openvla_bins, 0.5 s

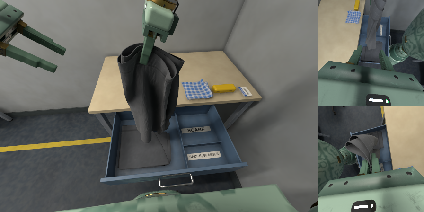R -40 -128 322, -34 61 72, -9 -78 62, 7. L -248 -115 287, 68 34 65, 4 87 -49, 50. Base. Head -6 52. Camera 1388, 0 -62 -78

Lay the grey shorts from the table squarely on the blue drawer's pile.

128 129 130 128 132 125 16 132 122 124 104 123 118 116 128 128 128 128 128
